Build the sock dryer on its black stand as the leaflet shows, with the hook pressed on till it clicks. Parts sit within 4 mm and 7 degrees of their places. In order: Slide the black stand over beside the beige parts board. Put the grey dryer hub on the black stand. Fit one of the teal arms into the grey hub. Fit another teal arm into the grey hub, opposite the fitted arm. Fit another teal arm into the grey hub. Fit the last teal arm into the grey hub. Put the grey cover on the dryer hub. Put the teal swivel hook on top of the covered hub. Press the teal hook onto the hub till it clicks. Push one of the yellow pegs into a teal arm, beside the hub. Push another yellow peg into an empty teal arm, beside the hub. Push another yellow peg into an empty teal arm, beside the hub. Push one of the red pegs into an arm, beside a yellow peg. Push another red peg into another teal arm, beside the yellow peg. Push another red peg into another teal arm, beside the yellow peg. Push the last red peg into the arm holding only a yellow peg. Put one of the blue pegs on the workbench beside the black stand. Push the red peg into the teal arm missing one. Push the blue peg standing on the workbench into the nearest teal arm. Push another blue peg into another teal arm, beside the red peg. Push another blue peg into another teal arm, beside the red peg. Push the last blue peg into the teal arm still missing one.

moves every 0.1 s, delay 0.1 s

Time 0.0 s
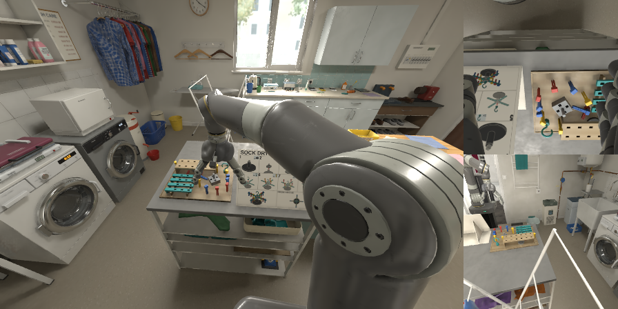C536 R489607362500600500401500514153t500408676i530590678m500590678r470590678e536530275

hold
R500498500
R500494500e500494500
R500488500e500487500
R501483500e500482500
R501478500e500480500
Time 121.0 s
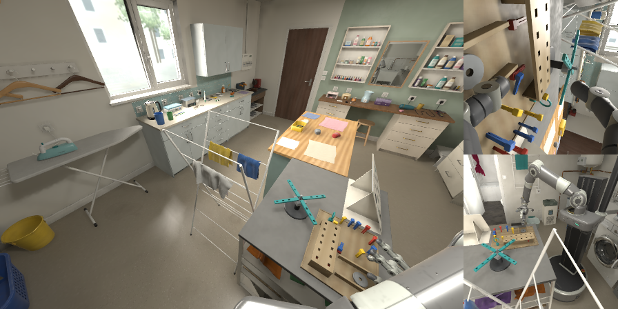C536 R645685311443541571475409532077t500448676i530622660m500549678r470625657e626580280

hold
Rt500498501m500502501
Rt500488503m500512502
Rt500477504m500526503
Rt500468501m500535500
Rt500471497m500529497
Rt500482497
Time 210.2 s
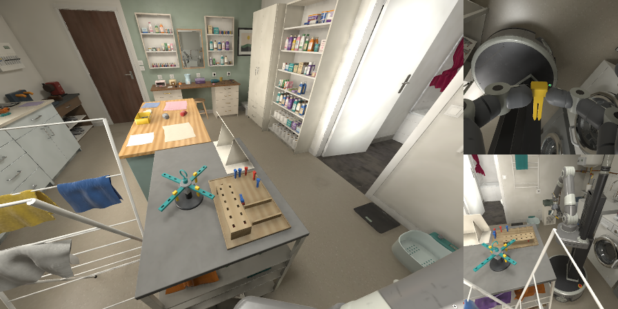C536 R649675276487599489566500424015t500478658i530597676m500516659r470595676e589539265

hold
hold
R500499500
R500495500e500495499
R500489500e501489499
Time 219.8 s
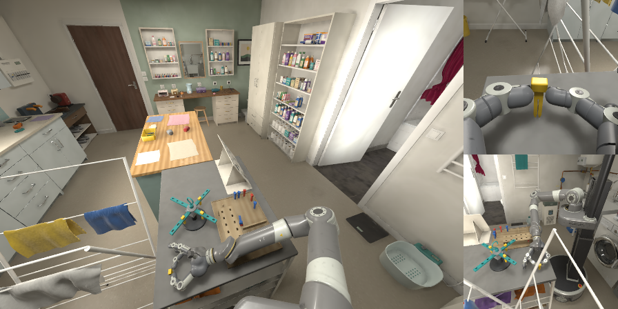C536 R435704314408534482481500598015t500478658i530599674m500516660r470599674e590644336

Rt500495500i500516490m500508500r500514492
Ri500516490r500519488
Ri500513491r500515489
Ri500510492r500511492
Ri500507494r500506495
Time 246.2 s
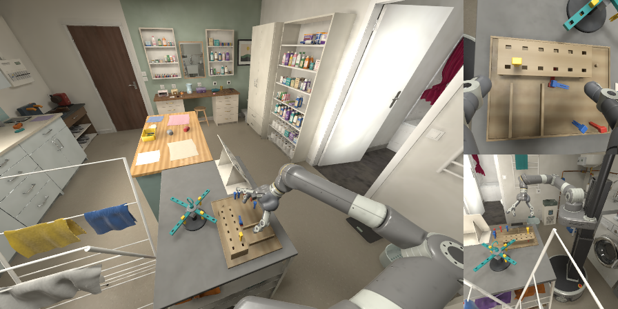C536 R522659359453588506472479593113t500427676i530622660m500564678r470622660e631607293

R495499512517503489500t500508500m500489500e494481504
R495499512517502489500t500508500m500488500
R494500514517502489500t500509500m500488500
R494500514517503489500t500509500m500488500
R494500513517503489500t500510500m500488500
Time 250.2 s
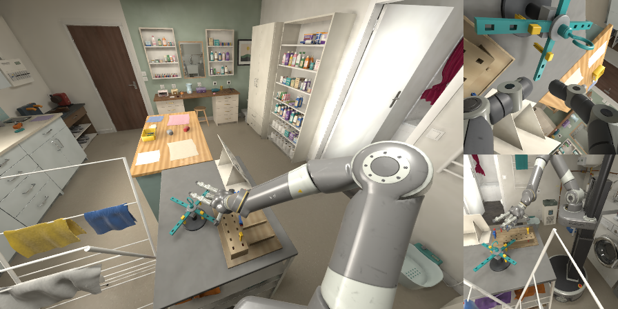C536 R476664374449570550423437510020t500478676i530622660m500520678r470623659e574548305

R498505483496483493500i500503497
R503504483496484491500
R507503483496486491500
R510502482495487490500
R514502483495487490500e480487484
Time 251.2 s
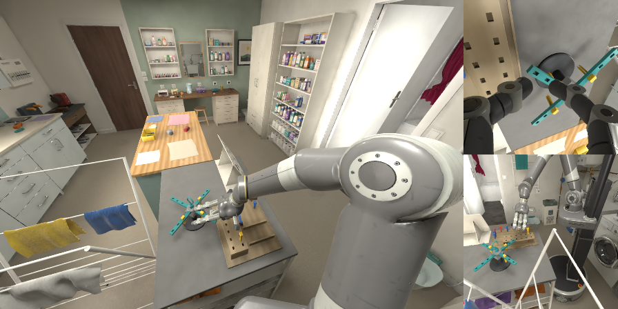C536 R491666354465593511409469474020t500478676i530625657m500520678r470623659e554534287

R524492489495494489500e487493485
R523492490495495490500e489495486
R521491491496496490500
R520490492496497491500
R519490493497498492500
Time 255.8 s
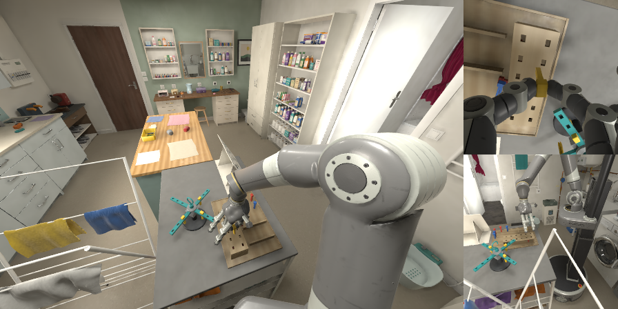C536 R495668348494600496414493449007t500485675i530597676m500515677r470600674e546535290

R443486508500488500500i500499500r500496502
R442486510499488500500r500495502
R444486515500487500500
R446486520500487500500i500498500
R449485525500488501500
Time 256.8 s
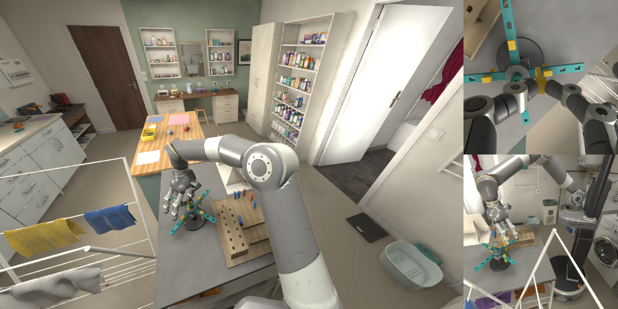C536 R443653375498600492445492417000t500489673i530594676m500506674r470595676e520559321

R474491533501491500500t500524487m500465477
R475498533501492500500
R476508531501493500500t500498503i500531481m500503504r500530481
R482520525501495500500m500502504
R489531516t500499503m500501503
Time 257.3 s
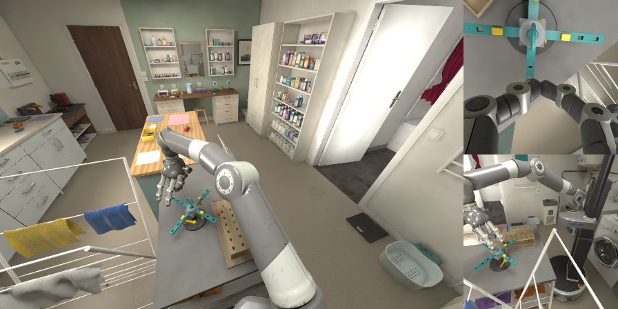C536 R429657392499600492458492410000t500487675i530621660m500509678r470621660e502581329

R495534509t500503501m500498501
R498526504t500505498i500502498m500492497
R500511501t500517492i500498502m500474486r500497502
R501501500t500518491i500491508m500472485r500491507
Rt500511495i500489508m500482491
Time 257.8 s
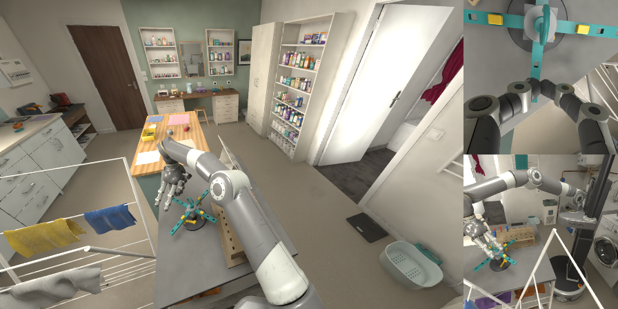C536 R428665394499600493458493410000t500489675i530620661m500506678r470620661e500587331

Rt500504498i500491507m500492497r500492506
Rt500501499i500493505m500497499r500493505
Rt500494502i500497502m500505502r500496503
Rt500475507i500503498m500527507r500502498
Rt500447508i500511492m500560507r500509493
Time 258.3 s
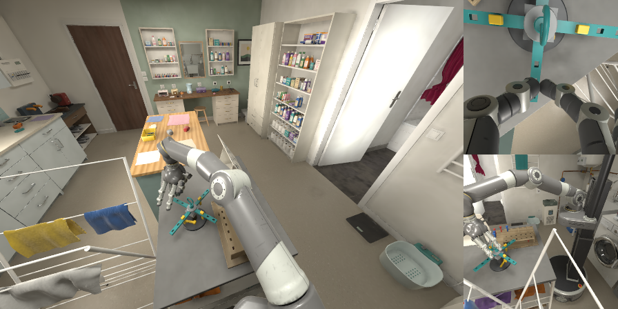C536 R428665394499600493458493410025t500475680i530613667m500523683r470613666e500587331

Rt500432501i500510492m500567501r500512491
Rt500449497i500506495m500548496
Rt500463491i500505496m500532491r500505496
Rt500482493
Rt500489495i500505496m500509496
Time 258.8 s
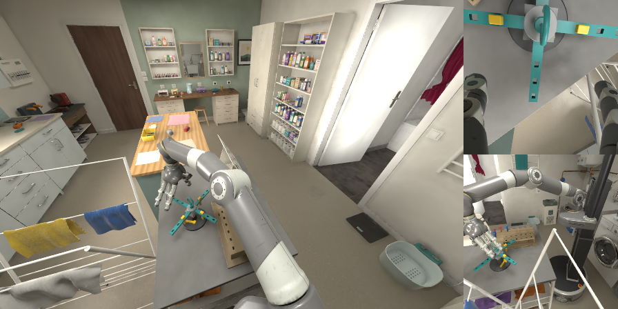C536 R428665394499600493458493410153t500412678i530621660m500588679r470625657e500587331

Ri500504496
R508502495500498496500
R519504488500494492500t500499500i500503497
R530507481500491487500i500504496
R539508476500489483500
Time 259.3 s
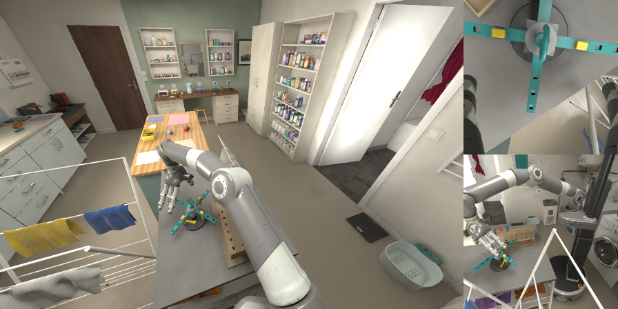C536 R436667389511599494465498407153t500407676i530622660m500591678r470625657e501582329

R542508472500487480500
R545507472501486479500i500503497
R546504473501484479500
R546502475501482478500
R545500476501480477500
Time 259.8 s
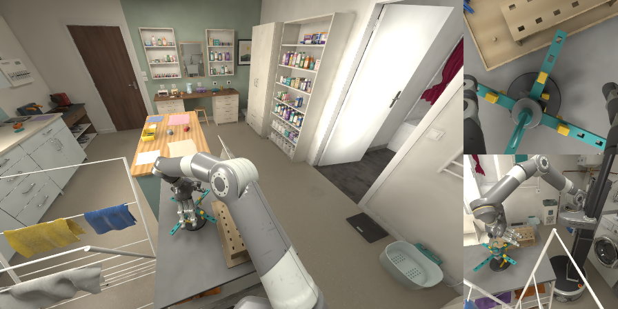C536 R464671374550586507499509400153t500407676i530621660m500591678r470625657e502568320

R543498476500479476500i500503497
R540496477501477476500e492485480
R537495479501475475500
R530496482501474476500i500503497
R520498484500473477500
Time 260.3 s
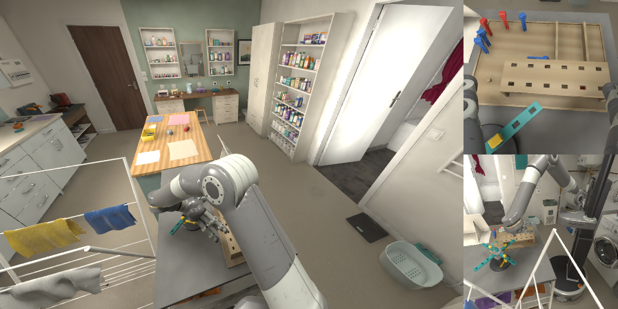C536 R483668364571561535543502410153t500407676i530619662m500591678r470625657e498558308

R512500487500475479500i500503497
R507500489500477481500i500503497
R503501491500482485500i500506494
R500503492500487490500
R496505493499486491500
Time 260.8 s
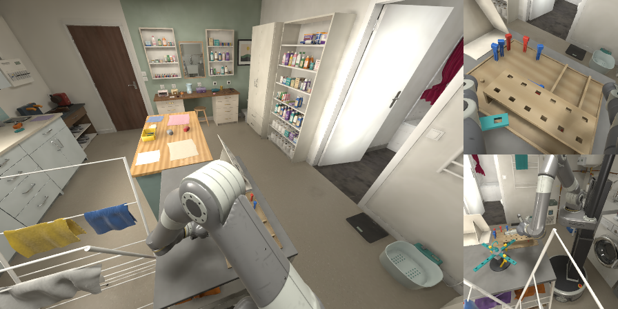C536 R487669359566539565574482435153t500407676i530618662m500591678r470625657e491558300

R493507492498484489500
R490510488498479485500
R486513485498473482500e478511487
R482517482497470481500
R479521481496470482500
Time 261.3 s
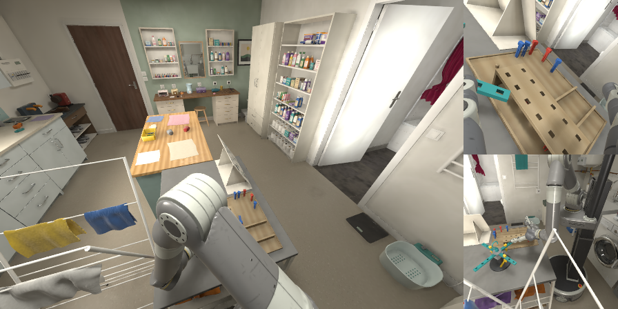C536 R480675353543527587585456471153t500407676i530619662m500591678r470625657e481562293

R478525487497475485500
R481528497498483490500
R486529510499491495500
R490529520e488528514
R492522524500499500500e494522516
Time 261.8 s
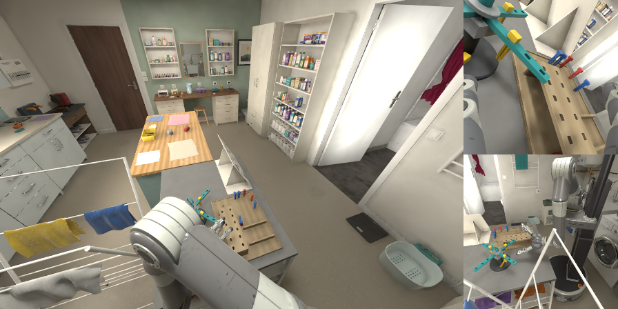C536 R470690354521524595581441497153t500407676i530619662m500591678r470625657e469576292

R492513525e497513509
R493506521e497505500
R495502516e498502498
R497500509
R499500503
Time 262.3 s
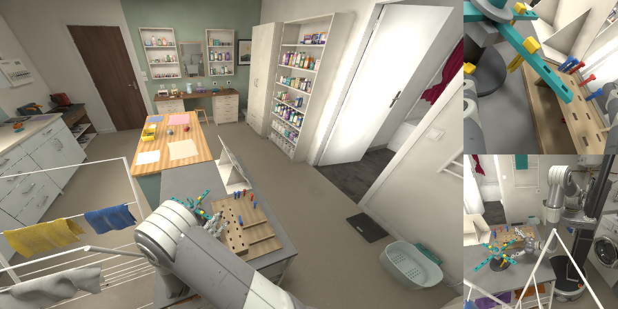C536 R466694364521524595581441497153t500407676i530619662m500591678r470625657e468580293

hold
hold
R499500508
R498501516
R497501520
R497501519
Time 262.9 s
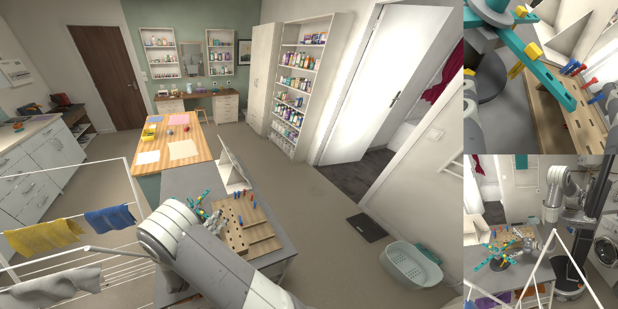C536 R466694369521524595581441497153t500407676i530619662m500591678r470625657e468581295

R498502514
R498503510
R499505505t500500499
R500506502t500499499
R501506500t500497498
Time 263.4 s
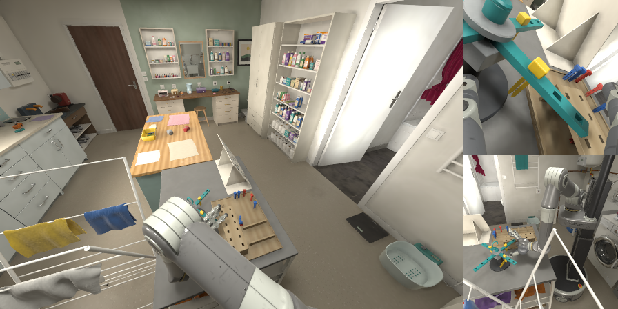C536 R464695375520524595582443497153t500410677i530619662m500591678r470625657e469582298

hold
Rt500494497
hold
Rt500493497
R503503495t500493497
R505503489t500492497
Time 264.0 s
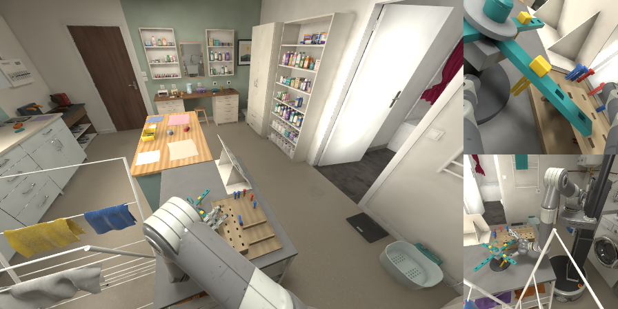C536 R464695375520524595583444497153t500410677i530619662m500591678r470625657e468582298

R505504484t500492497
R505504482e497500496
R505504484t500493496
R505505487t500494496
R504502490t500501500
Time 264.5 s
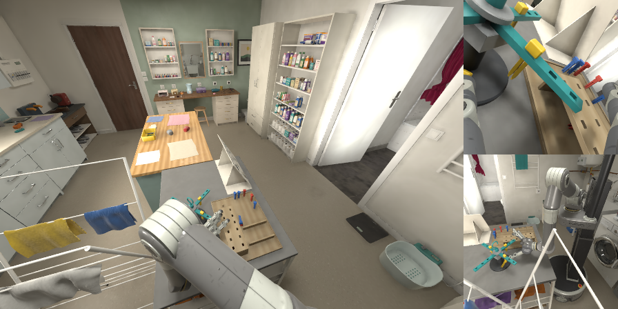C536 R467697366520524595582442497153t500403674i530619662m500591678r470625657e467582295

R503501491t500504502
R503503492
R503504492
R502503493
R502502494
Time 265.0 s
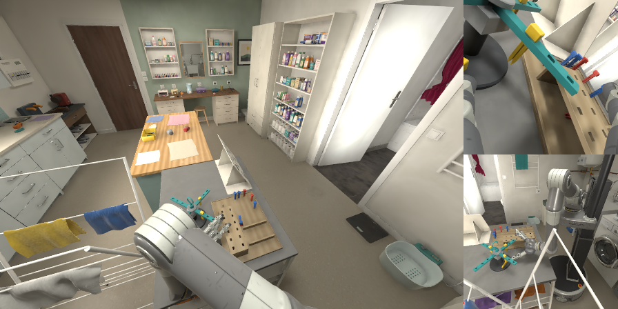C536 R469698362521524595581442497153t500407676i530619662m500591678r470625657e466583293

R501502497
hold
R500500500
hold
R500498500
R500491500
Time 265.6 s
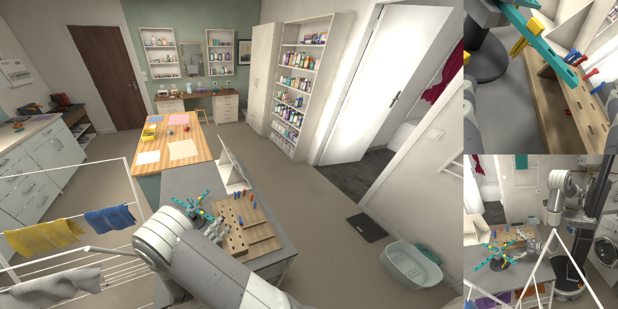C536 R469699361521524595581442497153t500407676i530619662m500591678r470625657e465584293

R499483501
R496484506
R492489512e507492505
R490495517
R490498519
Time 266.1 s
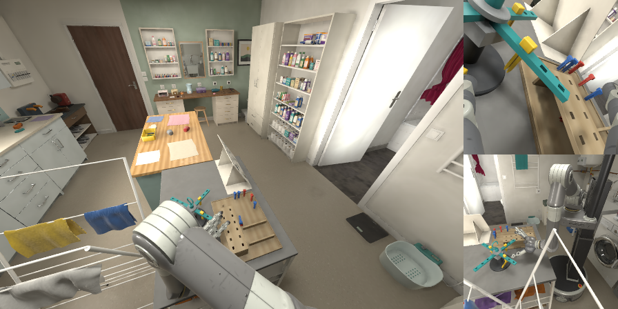C536 R466692365521524595581441497153t500407676i530619662m500591678r470625657e469578294

R492501515
R495502512
R498504507
R500506502
hold
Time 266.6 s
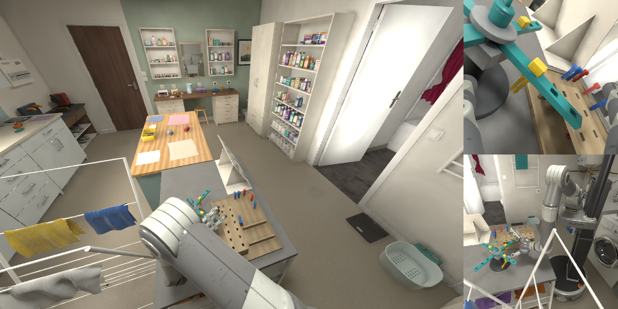C536 R463693371521524595581441497153t500407676i530619662m500591678r470625657e468581296

hold
hold
R504501498
R508501497
R512501496
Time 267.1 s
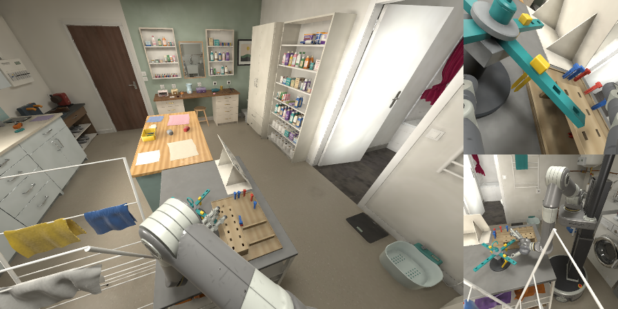C536 R464694371521524595582442497153t500408676i530619662m500591678r470625657e469581296

R515502495
R516502494t500498499
R515502494e502499502
R513502495
R511502496
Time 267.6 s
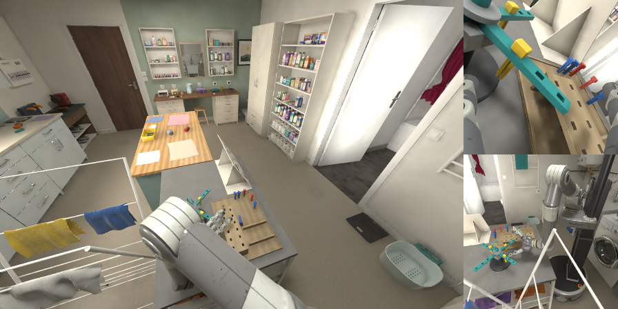C536 R471694368520524595582443497153t500408676i530619662m500591678r470625657e469580296

R508503497
R507504497t500500501
R507504498
R507504498t500501500
R506503498
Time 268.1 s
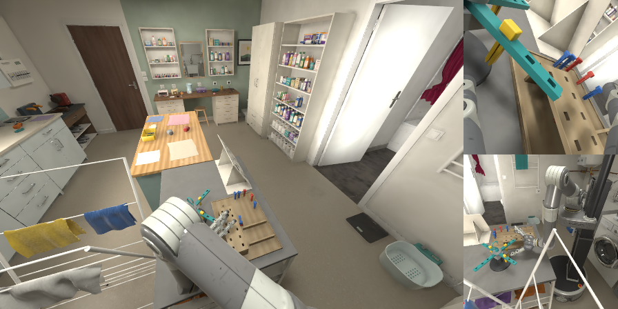C536 R476696366521524595581442497153t500406676i530619662m500591678r470625657e469581296

R505501498
R503500499
hold
R501500500
hold
hold
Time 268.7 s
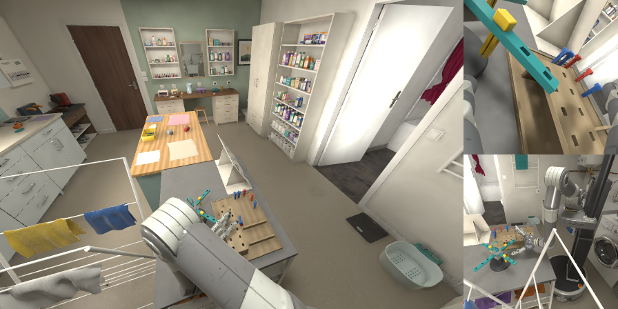C536 R478697366521524595581442497153t500407676i530619662m500591678r470625657e469581296

hold
R500492495
R499485490
R491485489
R481490490e501492492
R475494491e499496493
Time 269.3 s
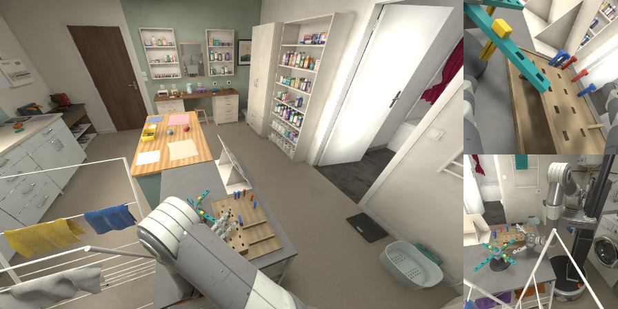C536 R475691362520524595581442497153t500407676i530619662m500591678r470625657e469576293

R474495492
R480496494
R487498496
R493499499
hold
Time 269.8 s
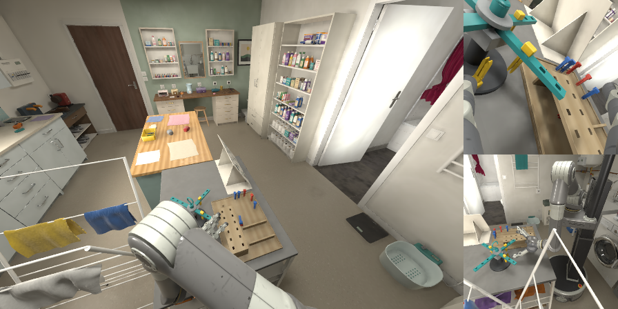C536 R464689358521524595581442497153t500407676i530619662m500591678r470625657e468576289

R501500500
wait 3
Ri500505495
Ri500501499
Ri500489508
Ri500478513
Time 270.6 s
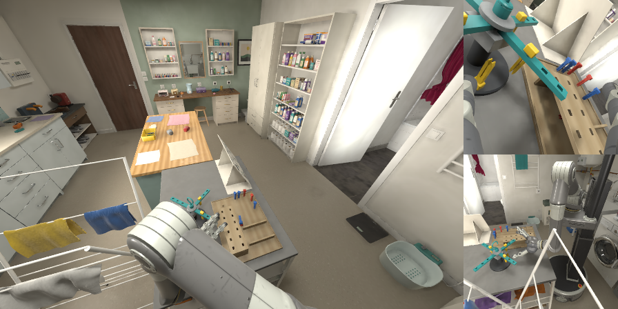C536 R464689359521524595581442497153t500407676i530614666m500591678r470625657e468576289

Ri500481511
Ri500490504
Ri500500499
hold
Ri500498500
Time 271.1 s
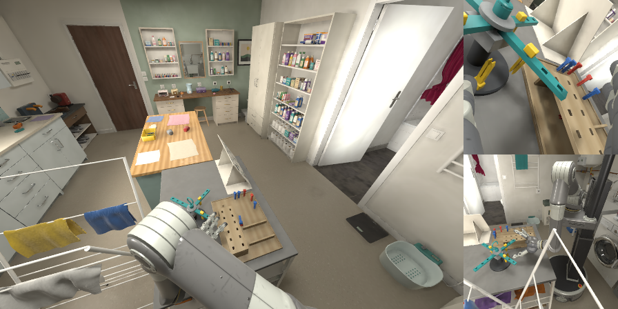C536 R464689359521524595581442497153t500407675i530594677m500591678r470625657e468576289

R498501498500500501500t500509500i500488501m500491500
R495503495501500504500t500513500i500485501m500488500
R494505492502500506500t500512500i500489500m500489500
R493505491502500506500t500509499i500490499m500489499
R493505492502500506500t500508500i500490500m500489500
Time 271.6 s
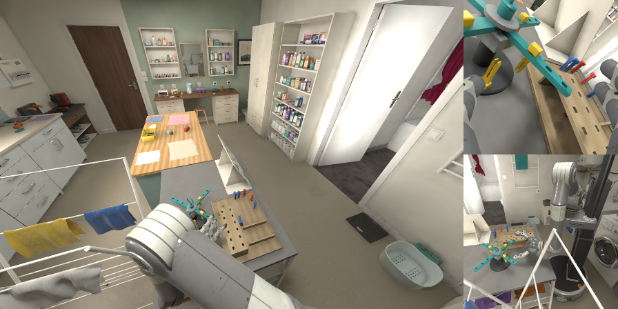C536 R462691356519524595585447496135t500420676i530578679m500578678r470625657e466578288

R492505492502499506500t500507500i500489500m500489500
R492506492502499506500t500506500i500489500m500488500
R493506492502500506500t500507500i500489500m500488500
R493506493502500506500t500507500i500489500m500488500
R492506494502500506500t500508500i500489500m500488500
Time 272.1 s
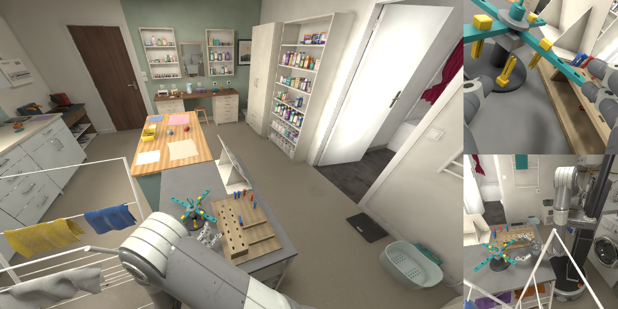C536 R457694352516522596590457495106t500430676i530561678m500559678r470625657e463582286

R491507495502500506500t500509500i500489500m500488500e495510501
R491507495502500506500t500510500i500488500m500488500
R492507496502500506500t500510500i500488500m500488500
R491507497502499505500t500510500i500488500m500488500
R490507498502499506500t500510500i500488500m500488500
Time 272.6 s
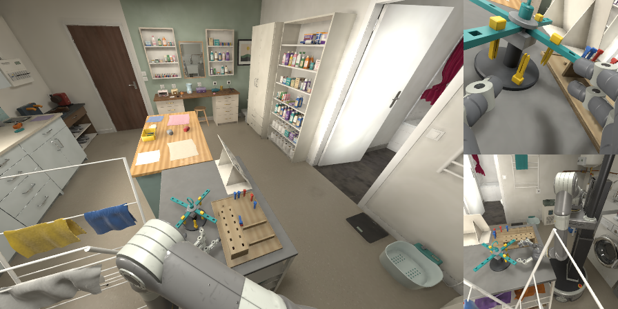C536 R452698349514520597595469493076t500442676i530544678m500541678r470625657e460588285

R491508499502500506500t500510500i500488500m500488500
R492507500502500505500t500511500i500487500m500494500
R492507500502499505500t500512500i500494500m500495500
R494505500501499504500t500512500i500495500m500496500
Rt500513500
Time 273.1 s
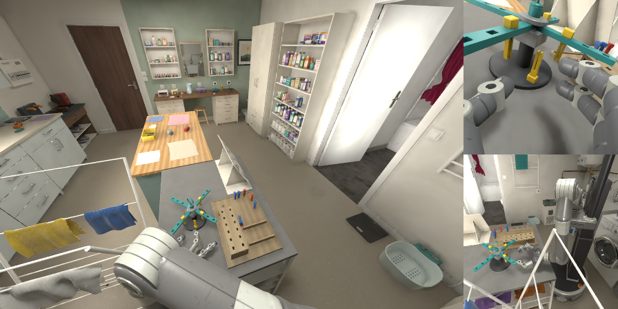C536 R447702349511517598597479493048t500457676i530528678m500528678r470625657e458593285

R500501502t500513500
R501503505t500508498i500493498m500493498r500499501
R501504508t500504500i500499500m500499500r500500499
R501504508t500507498i500496499m500496499r500499500
R502504508t500502501i500503501m500503501r500502498
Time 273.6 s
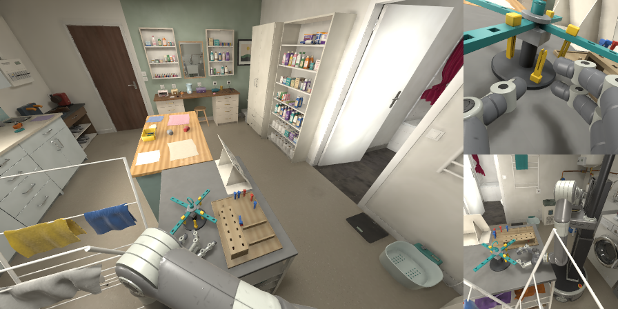C536 R447704351511518598598479493030t500471676i530523678m500523677r470623659e458594286

R502504509t500501500r500503497
R501504509r500503497e502504508
R501503508i500501500r500505496
R501503508
R501502508r500505496
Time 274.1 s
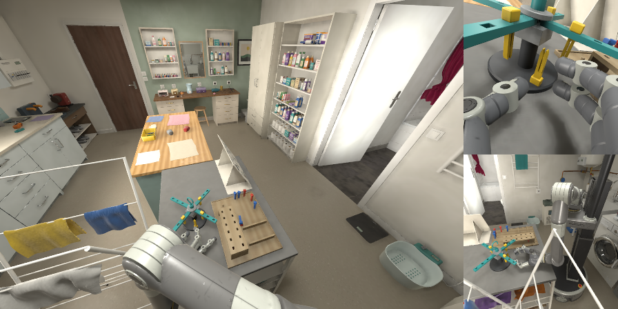C536 R448706356511517598598479493030t500473676i530525678m500525678r470621660e458596289

R501502507r500503497
R501502507r500501499
R501501507
R501500507
R501500505
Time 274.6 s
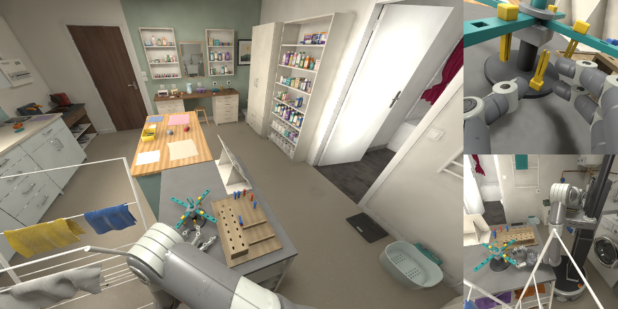C536 R448707361511518598598479493030t500472676i530525678m500525678r470625657e459597291

hold
hold
hold
R501500505
R502501509
R502501511
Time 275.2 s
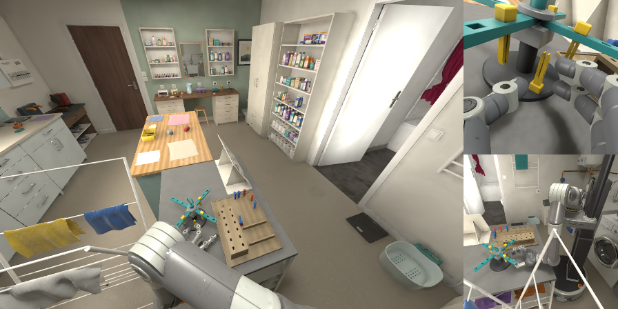C536 R449707363511517598598479493030t500472676i530525678m500525678r470625657e459598292

R501501511
R501501511e504502509
R502501510
R502501509
R501500508
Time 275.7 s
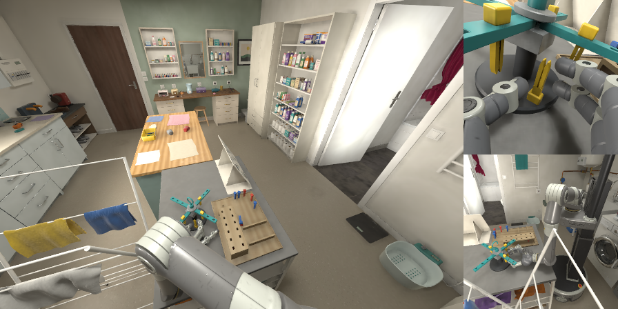C536 R449707368511518598598479493030t500472676i530525678m500525678r470625657e461598296

hold
hold
hold
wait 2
Rt500505500i500495500m500495500
hold
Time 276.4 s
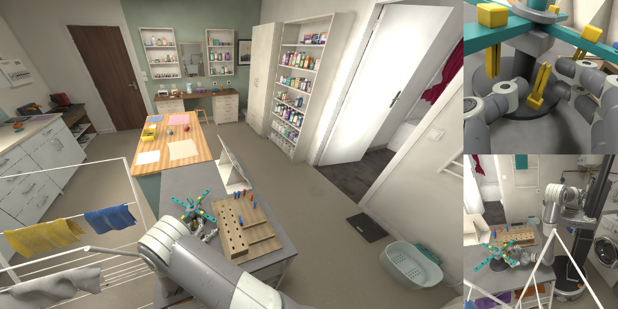C536 R449707370511518598598479493028t500473676i530525678m500525678r470625657e461598296

Ri500495500m500495500
Rt500505500i500495500m500495500
Rt500504500i500495500m500495500
Rt500504500i500495500m500495500
Rt500504500i500495500m500495500
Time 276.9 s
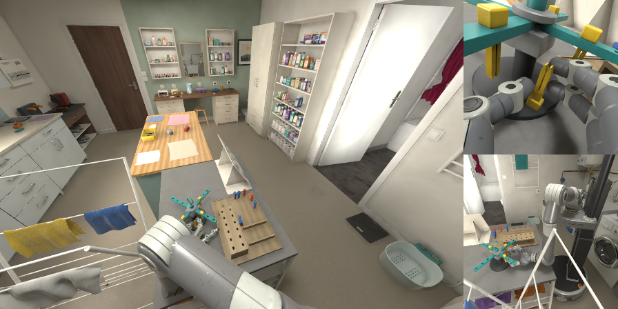C536 R449707370511518598598479493013t500480676i530517678m500517678r470625657e461598296

Rt500504500i500495500m500495500
Rt500504500i500495500m500494500
Rt500504500i500494500m500494500
Rt500504500i500494500m500494500
Rt500503499i500498499m500497498r500499501
